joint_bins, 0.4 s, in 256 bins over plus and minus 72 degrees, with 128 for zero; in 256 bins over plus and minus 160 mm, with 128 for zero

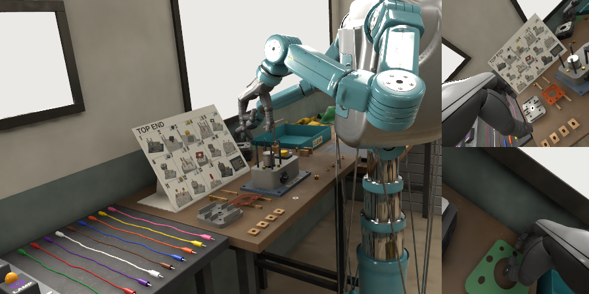R joints 26 46 -33 60 38 -34 43, 514 -483 3, 8 15 -98, 87 -50 0, 8, tips 18 29 107, 18 62 108, 6 43 64. L joints 19 59 -11 132 63 -79 14, 391 270 273, 0 0 -100, -87 50 0, 40, tips 15 -9 125, 15 -84 125, 6 -43 74. Torso joints 450. Base. Camera 324 1263 498, 16 -95 -26, -99 -14 -10

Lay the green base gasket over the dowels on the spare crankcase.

121 141 134 156 127 112 139 18 128 126 128 128 129 129 128 129 128 128 128 128 128 128 128 128 106 128 128 128 128 128 128 128 128 128 128 128 128 128
